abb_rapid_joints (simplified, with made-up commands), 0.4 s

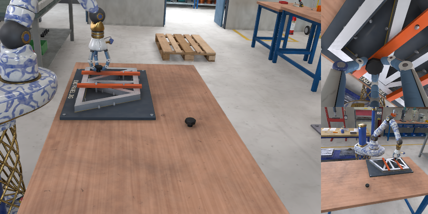R joints -13 28 -24 118 19 37 99, 457 -47 76, 1 0 -100, -53 -85 0, 36, tips 0 -26 145, 22 12 146, -22 14 145. Torso joints 575. Base. Camera -687 -1162 604, 76 49 -42, 56 -82 6
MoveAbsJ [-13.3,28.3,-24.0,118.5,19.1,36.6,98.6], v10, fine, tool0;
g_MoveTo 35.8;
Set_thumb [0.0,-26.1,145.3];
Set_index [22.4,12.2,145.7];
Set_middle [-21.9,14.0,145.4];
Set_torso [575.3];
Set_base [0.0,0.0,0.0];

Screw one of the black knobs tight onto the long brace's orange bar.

MoveAbsJ [-22.6,31.0,-35.3,118.2,28.1,39.0,141.2], v150, fine, tool0;
g_MoveTo 20.8;
Set_thumb [0.0,4.6,127.7];
Set_index [-17.2,-8.1,115.7];
Set_middle [15.7,-9.1,116.3];
Set_base [-0.1,-0.1,0.0];
